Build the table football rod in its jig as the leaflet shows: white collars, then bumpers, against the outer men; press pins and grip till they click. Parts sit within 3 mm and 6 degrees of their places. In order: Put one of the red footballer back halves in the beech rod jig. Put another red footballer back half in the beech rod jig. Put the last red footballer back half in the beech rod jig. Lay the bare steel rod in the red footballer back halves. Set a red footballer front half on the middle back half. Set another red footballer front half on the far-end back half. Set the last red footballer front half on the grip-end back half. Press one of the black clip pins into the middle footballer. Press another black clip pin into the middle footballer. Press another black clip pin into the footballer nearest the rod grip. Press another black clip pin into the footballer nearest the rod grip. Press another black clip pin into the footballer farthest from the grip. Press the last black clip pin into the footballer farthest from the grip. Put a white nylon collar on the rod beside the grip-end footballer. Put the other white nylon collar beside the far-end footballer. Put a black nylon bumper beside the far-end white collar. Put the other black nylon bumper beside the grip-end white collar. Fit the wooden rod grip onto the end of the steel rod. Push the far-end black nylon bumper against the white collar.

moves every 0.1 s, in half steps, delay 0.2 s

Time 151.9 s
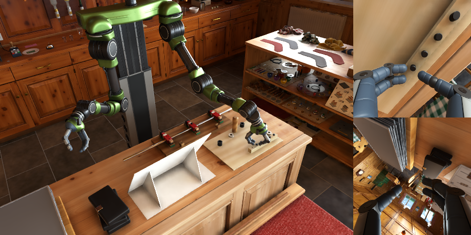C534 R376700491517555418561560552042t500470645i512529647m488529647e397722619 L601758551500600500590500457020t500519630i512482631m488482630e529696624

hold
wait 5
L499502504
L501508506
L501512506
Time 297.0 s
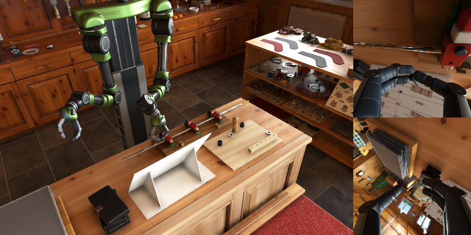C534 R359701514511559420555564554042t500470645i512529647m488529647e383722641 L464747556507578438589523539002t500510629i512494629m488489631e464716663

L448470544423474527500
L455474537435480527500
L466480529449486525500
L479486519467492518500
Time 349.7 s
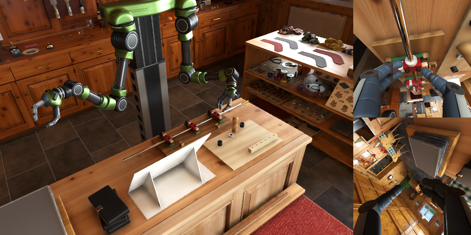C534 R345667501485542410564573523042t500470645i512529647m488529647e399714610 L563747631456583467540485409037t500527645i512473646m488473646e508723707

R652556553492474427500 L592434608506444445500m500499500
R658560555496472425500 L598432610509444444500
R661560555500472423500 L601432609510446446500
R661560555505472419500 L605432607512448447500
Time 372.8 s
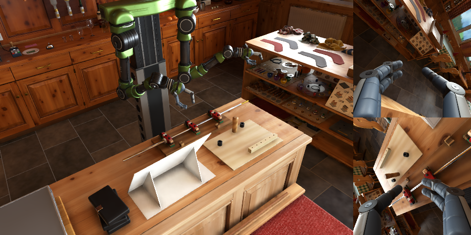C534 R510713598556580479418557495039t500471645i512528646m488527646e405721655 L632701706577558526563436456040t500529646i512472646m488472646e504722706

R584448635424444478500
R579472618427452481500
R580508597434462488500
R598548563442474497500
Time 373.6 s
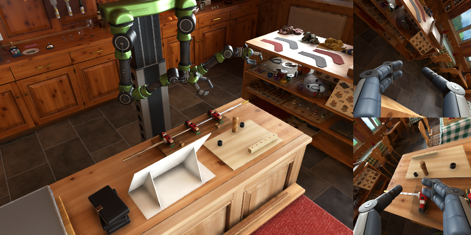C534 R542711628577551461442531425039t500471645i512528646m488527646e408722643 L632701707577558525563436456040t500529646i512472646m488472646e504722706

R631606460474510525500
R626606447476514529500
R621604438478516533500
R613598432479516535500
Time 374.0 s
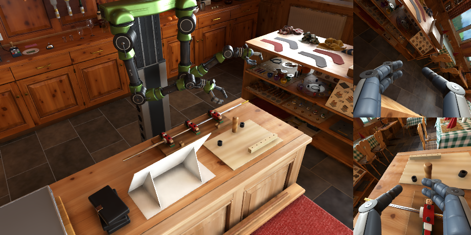C534 R564728624569552450436511424039t500471645i512528646m488527646e428722642 L632701706577559525563436456040t500529646i512472646m488472646e504722706

R602590429479516535500
R589578434482514531500
R572564444483510527500
R548548458487508520500
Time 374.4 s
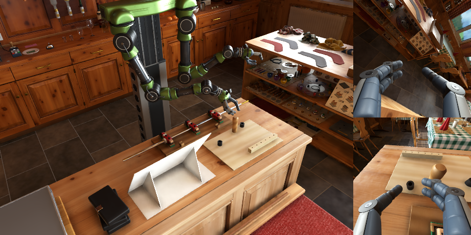C534 R583744613555556438430490429039t500471645i512528646m488527646e451717641 L633701706577559525563436456040t500529646i512472646m488472646e504722706

R527536473492504514500
R512524484
R504516491499502504500
hold
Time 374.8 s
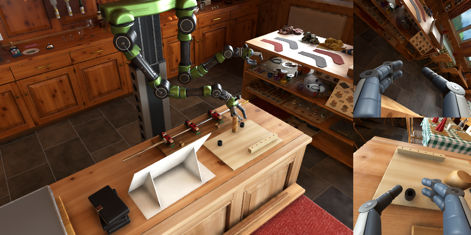C534 R591752606546557432429477433039t500471645i512528646m488527646e466710639 L633701706577559525563436456040t500529646i512472646m488472646e503722706

hold
hold
hold
L497498500
hold
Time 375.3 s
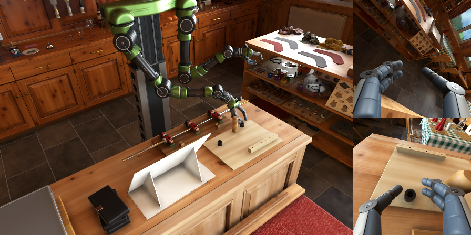C534 R592754605544558431429476434039t500471645i512528646m488527646e468709639 L632701706577559525563436456040t500529646i512472646m488472646e503722706

hold
hold
hold
hold
R496498499
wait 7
R499510504
R501520506
R501528506
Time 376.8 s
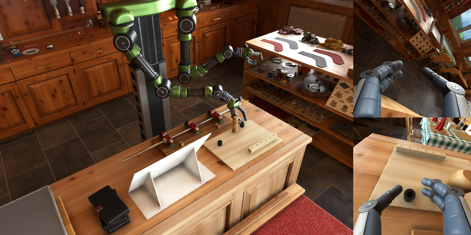C534 R591754605544558431429476434039t500471645i512528646m488527646e468709639 L632701706577559525563436456040t500529646i512472646m488472646e503722706

R498528503498498499500
R497526500
R497522500
R497516500500500500500
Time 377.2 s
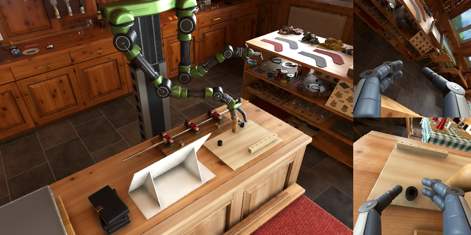C534 R592757606544558431429476434039t500471645i512528646m488527646e469709639 L633701706577559525563436456040t500529646i512472646m488472646e503722706

Rt500504500i500496500m500496500
Rt500510500i500490500m500495500
R497500500t500505500i500496500
Rt500505500i500495500m500495500
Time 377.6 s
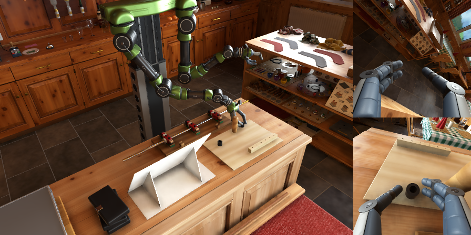C534 R592761606545557431429476434038t500472645i512527646m488526646e469709639 L632701706577559525563436456040t500529646i512472646m488472646e503722706

Rt500503500i500497500m500495500
R497498500t500501500i500499500m500499500
Rt500505498i500496499m500497499
Rt500510497i500493498m500493498
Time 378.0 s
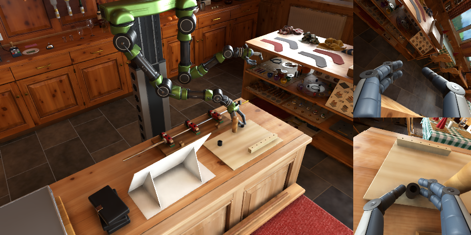C534 R592761606545557431429476434024t500479645i512520646m488521647e469708639 L632701706577559525563436456040t500529646i512472646m488472646e503722706

Rt500512496i500491497m500491497
Rt500509497i500494498m500490497
Rt500509497i500495499m500487496
Rt500507498i500498500
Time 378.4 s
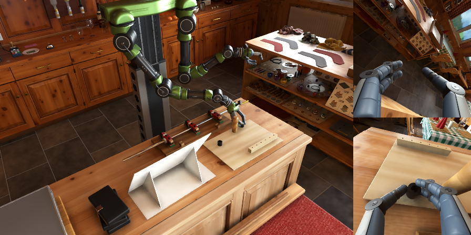C534 R592761606545557431429476434017t500483644i512514645m488521647e469708639 L632701706577559525563436456040t500529646i512472646m488472646e503722706

Rt500506498
Rt500505499i500501500m500490497
Rt500503500i500502501m500492498
R496492502t500501500i500504501m500493498
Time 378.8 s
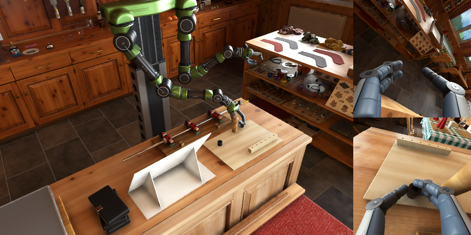C534 R592761606545557431429476434015t500484644i512510644m488522647e469708639 L632701706577559525563436456040t500529646i512472646m488472646e503722706

R492480504501500498500t500501500m500494499
R477462508505500494500t500501500i500504501m500495499
R453444513511502486500t500501500
R425426521517502477500t500501500i500502501
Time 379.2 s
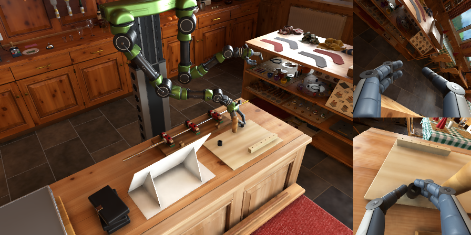C534 R592760606545557431429476434018t500483645i512513645m488521647e469709639 L633701706577559525563436456040t500529646i512472646m488472646e503722706

R397408531521502471500
R380396538525500469500t500501500i500501501m500496499
R369390542525498469500
R366388540527496470500t500500499i500501500m500497499
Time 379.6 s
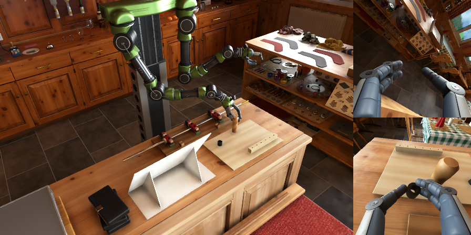C534 R582750609550558436427488433020t500482646i512516646m488521647e455716640 L633701706577559525563436456040t500529646i512472646m488472646e503722706

R364388536525496473500
R360390528525496476500i500501500
R356394520524498481500t500503500i500499500m500496499
R350400508525500486500t500506498i500497499m500493498
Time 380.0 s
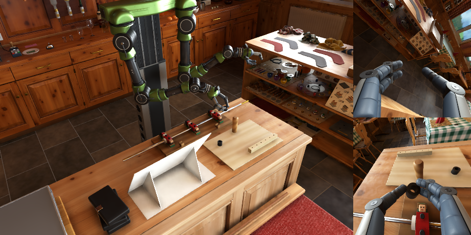C534 R562732616561558445428511431021t500481645i512517646m488521647e431722641 L632701707577559525563436456040t500529646i512472646m488472646e504722706

R345408497527504490500t500510497i500493498m500490497
R348430477528510499500
R356464449534518508500t500507498i500497499
R367500421537526517500t500504499i500501500m500492498
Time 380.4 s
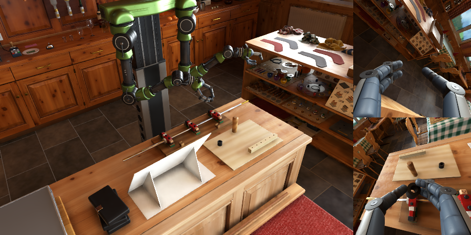C534 R539716618566559454430527434018t500483645i512514645m488521647e411722644 L632701706577559525563436456040t500529646i512472646m488472646e504722706

R378530400539534524500t500502500i500503501m500494498
R382548390540538527500t500501500i500504501
R379554388540542527500t500501500m500495498
R373552393539544524500t500501500i500503501m500496499
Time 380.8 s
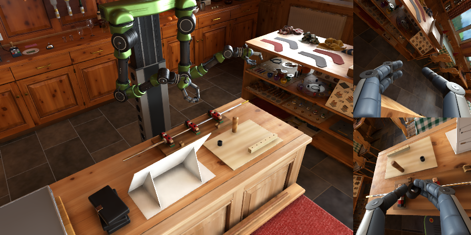C534 R516713608557572460421534448017t500483645i512512645m488521647e401720650 L632701706577558525563436456040t500529646i512472646m488472646e504722706

R362546400541546523500t500501500
R354540412540548520500t500501500
R346534419540550517500m500497499
R346520419536550512500i500501500
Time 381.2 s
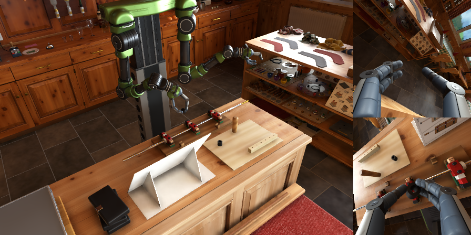C534 R496722590538586467408531475020t500481646i512516646m488521647e404720657 L632701706577559525563436456040t500529646i512472646m488472646e504722706

R351498412528550506500t500501499
R357484401523548502500
R363484393519546501500
R364500387523542502500t500503499i500499500m500495499
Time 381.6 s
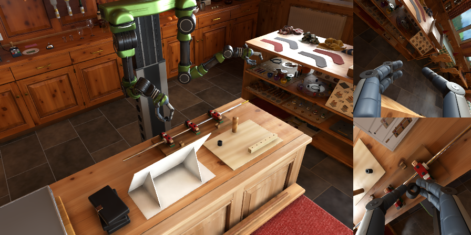C534 R472726577525594477404527506021t500481646i512517646m488521647e412721660 L632701706577559525563436456040t500529646i512472646m488472646e504722706

R367524384528536503500t500506498i500497499m500493498
R368542382533532502500t500509497i500495498m500491497
R371554382537528500500t500508498i500496499
R372562383543526499500t500506499m500492498
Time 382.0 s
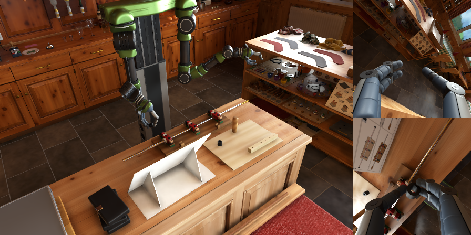C534 R451725560520597484408524531020t500482645i512516646m488520647e420723647 L632701706577559525563436456040t500529646i512472646m488472646e504722706

R374568384547522497500t500504499i500500501m500493498
R378570390554518495500t500502499i500502500m500494498
R382570398559516491500t500501500i500503501m500495499
R391560412560512487500t500501500
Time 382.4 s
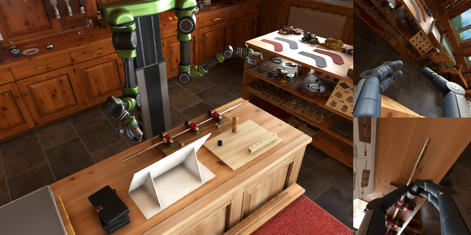C534 R432735542519598504414515549017t500483645i512513645m488521647e417721625 L632701706577559525563436456040t500529646i512472646m488472646e504722706

R404546431556510484500t500501500i500502501m500496499
R425530454548508486500t500501500i500502501
R446518475536506489500m500497499
R466510489523504492500
